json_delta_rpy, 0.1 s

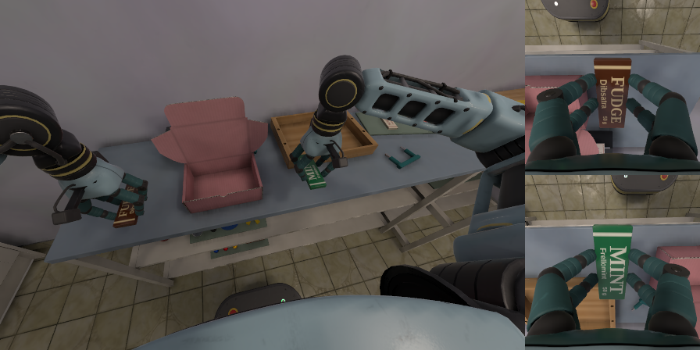R 386 -203 155, -1 -1 -100, 0 100 -1, 37, tips 18 -26 130, 19 26 130, -19 26 130, -19 -27 131. L 368 241 161, 0 0 -100, 0 100 0, 37, tips 19 26 131, 19 -27 131, -19 -27 131, -19 26 131. Base. Camera 126 -16 512, 60 -13 -79, -21 -98 0

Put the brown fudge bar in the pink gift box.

{"right": {"position": {"x": 10.2, "y": 21.2, "z": -4.5}, "grip": 0.19}, "left": {"grip": 0.20}}
